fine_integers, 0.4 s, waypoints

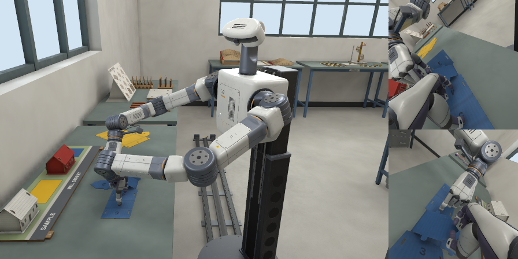R 583 -102 49, 2 4 -100, 41 91 4, 4, tips 17 33 107, 18 61 108, 6 43 74, -10 40 66, -21 39 60. L 582 10 15, 0 0 -100, 40 92 0, 47, tips 14 -4 123, 16 -89 124, 6 -44 74, -10 -40 66, -21 -39 60. Base. Camera 721 1020 673, -37 -86 -36, -92 39 2
58271,-10236,4930,6548,30643,611,384,1698,3333,10685,1802,6104,10753,634,4330,7426,-998,4004,6616,-2148,3921,5970,58173,980,1476,6394,30712,0,4749,1425,-403,12338,1554,-8926,12380,627,-4377,7431,-985,-4019,6609,-2103,-3919,5983,0,0,0

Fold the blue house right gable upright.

64313,-12921,2563,6569,30635,603,354,1698,3305,10691,1787,6143,10761,630,4331,7437,-1002,4017,6682,-2041,3917,5948,58045,1055,281,6487,30774,4,4404,1325,-703,12439,1680,-8833,12424,629,-4381,7372,-990,-4019,6603,-2164,-3894,5910,3,11,3
